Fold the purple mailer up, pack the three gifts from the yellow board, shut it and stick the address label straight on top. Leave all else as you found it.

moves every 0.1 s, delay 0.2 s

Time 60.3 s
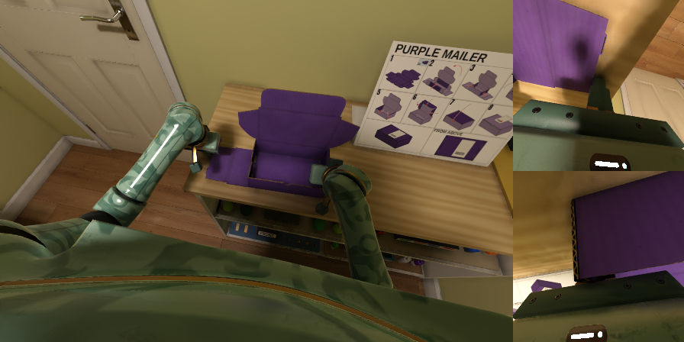C562 R552639327511577563401501517009e560613223 L461641344505596526401500516000e418606272

L515484497497500480500
L521486496497501479500
L525490495497501480500
L529499495497501483500
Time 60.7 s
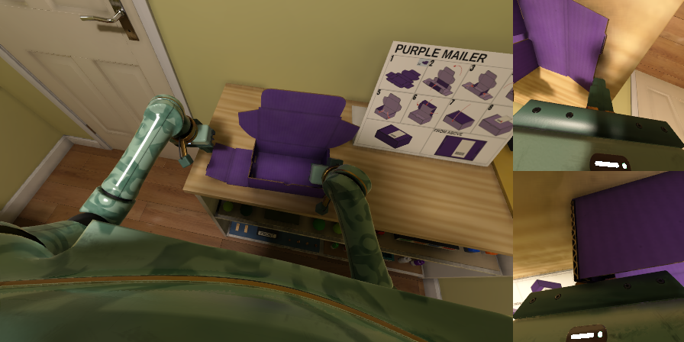C562 R552639327511577563401501517009e560613224 L463635344526594523404523516000e415605271

L523506497498500488500
L517511497499500493500
L512513498
L510517497
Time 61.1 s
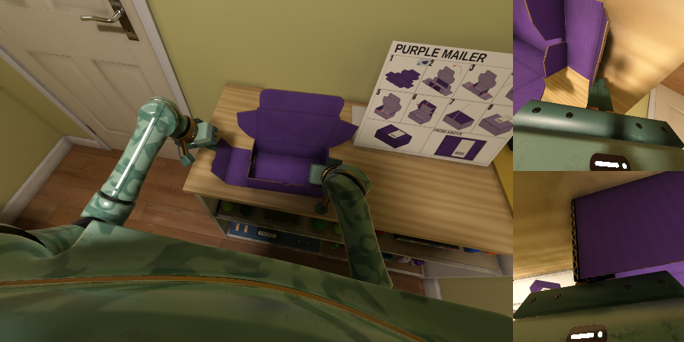C562 R551639327510577563401500516009e559613224 L472634342547586519412545515000e417606268

L509520497e511505494
L509515497498501501500e511504496
L512508496498501503500
L516500496499501504500
